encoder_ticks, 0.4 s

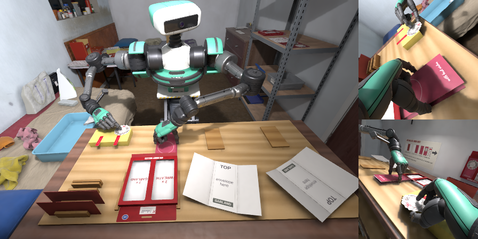R joints 110 113 -118 122 157 -37 -68, 401 -288 47, 17 62 -77, 76 41 50, 18, tips 15 24 124, 15 69 126, 6 44 75, -10 40 66, -21 39 60. L joints 94 28 -87 93 102 -58 -33, 491 -54 25, 0 0 -100, 4 100 0, 56, tips 15 2 124, 15 -94 125, 6 -44 66, -10 -41 59, -22 -41 53. Torso joints 171. Base. Camera 1010 29 542, -80 -3 -60, 0 100 -5
3294,3328,709,3438,3840,1622,1269,18,15,24,124,15,69,126,6,44,75,-10,40,66,-21,39,60,3123,2367,1063,3104,3206,1391,1670,56,15,2,124,15,-94,125,6,-44,66,-10,-41,59,-22,-41,53,171,0,0,2048

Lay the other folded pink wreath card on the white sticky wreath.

3291,3338,713,3441,3837,1615,1269,8,15,30,124,15,62,126,6,44,74,-10,40,66,-21,39,60,3122,2368,1063,3104,3207,1391,1669,57,15,3,124,15,-95,125,6,-44,67,-10,-41,59,-21,-40,54,171,0,0,2048
